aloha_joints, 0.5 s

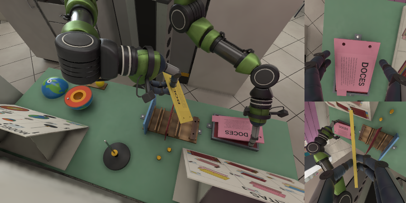R joints -42 41 55 74 -89 104, 418 333 314, -42 39 -82, 44 -70 -56, 1, tips 0 -10 145, 12 8 146, -12 8 147. L joints 68 1 85 32 -56 107, 282 649 65, -5 24 -97, 98 20 0, 118, tips 0 68 145, 12 -67 146, -12 -67 146. Torso joints 835. Base. Camera 684 419 653, -49 -26 -83, -45 89 -1
[1.194, 0.024, 1.482, 0.550, -0.980, 1.873, 0.93, 0.000, 0.068, 0.145, 0.012, -0.067, 0.146, -0.012, -0.067, 0.146, -0.733, 0.718, 0.960, 1.295, -1.548, 1.818, 0.01, 0.000, -0.010, 0.145, 0.012, 0.008, 0.146, -0.012, 0.008, 0.147, 0.835, 0.000, 0.000, 0.000]

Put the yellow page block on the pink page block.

[1.196, 0.029, 1.451, 0.564, -0.952, 1.853, 0.89, 0.000, 0.062, 0.145, 0.012, -0.062, 0.146, -0.012, -0.062, 0.146, -0.733, 0.718, 0.961, 1.295, -1.549, 1.818, 0.00, 0.000, 0.012, 0.133, 0.012, -0.010, 0.137, -0.012, -0.011, 0.137, 0.835, 0.000, 0.000, 0.000]
